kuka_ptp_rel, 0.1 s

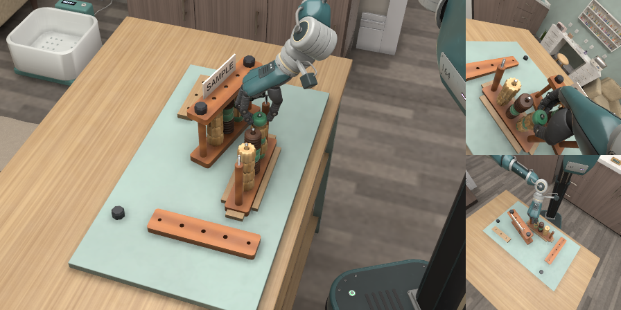R joints 90 66 -115 138 32 -74 96, 422 -186 161, 0 0 -100, 99 -17 0, 26, tips 15 25 124, 24 66 125, 7 65 125, -10 43 56, -22 42 51. Torso joints 761. Base. Camera 671 771 1064, -13 -68 -72, -98 20 0

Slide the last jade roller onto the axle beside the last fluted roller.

PTP_REL {A1 -0.34, A2 -0.13, A3 -0.06, A4 -0.20, A5 -0.36, A6 0.13, A7 0.16}
GRIP(11.3)
